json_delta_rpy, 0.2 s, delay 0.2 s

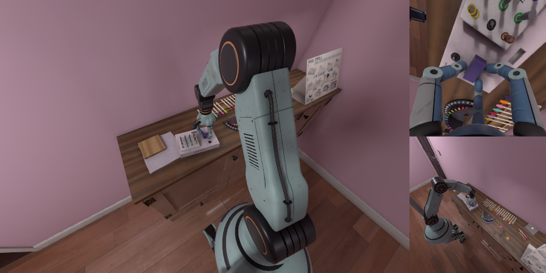R 450 -96 59, -8 -1 -100, 98 -19 -8, 38, tips 0 -31 147, 21 14 146, -21 14 145. Base. Head -31 52. Camera 36 171 645, 53 -32 -78, -52 -85 0

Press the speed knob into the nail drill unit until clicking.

{"arm": {"position": {"x": -3.2, "y": -15.4, "z": 22.1}, "rotation": {"roll": 0.0, "pitch": -0.1, "yaw": -2.0}, "grip": 0.29}}
